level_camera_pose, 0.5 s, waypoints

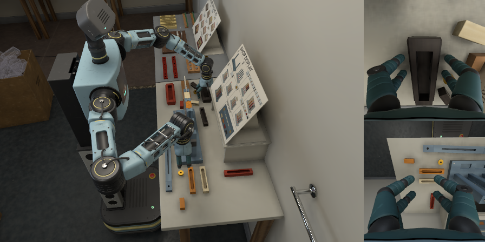R -30 939 655, -1 100 0, -9 0 100, 36, tips 19 -26 131, 19 26 131, -19 27 131, -19 -27 131. L 107 1157 1304, 0 100 0, -100 0 -8, 76, tips 18 46 131, 19 -46 131, -19 -46 131, -19 46 131. Base. Camera 1180, -3 73 68, 100 4 0
R493735414499600500491500600036t500500500i500500500m500500500r500500500 L527789576500600500400500492076t500500500i500500500m500500500r500500500 B500500500

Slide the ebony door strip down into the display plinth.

L527790576500600500400500492054t500489500i500512500m500512500r500488500
